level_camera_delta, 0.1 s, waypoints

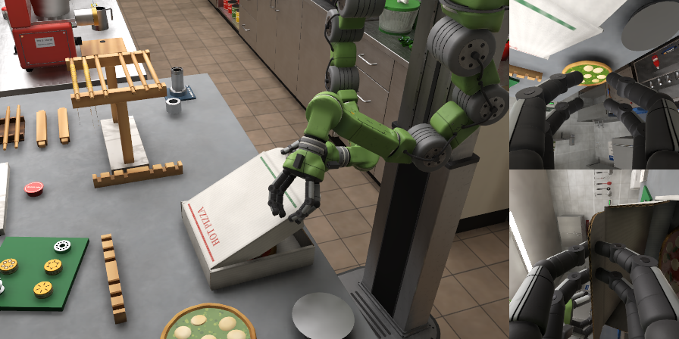R 107 771 1191, -92 -19 -34, -18 98 -7, 0, tips 19 -6 147, 18 7 146, -18 7 146, -18 -6 146. L 92 754 929, -33 76 -56, 82 -6 -56, 26, tips 18 21 146, 18 -21 146, -18 -21 146, -18 21 146. Base. Camera 1826, 1 56 83, 100 -2 0

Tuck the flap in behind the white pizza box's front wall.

R500502500497500507500t500531478i500460470m500461470r500538470 L446513525506513495501t500501500i500501500m500500500r500499500 B500500500
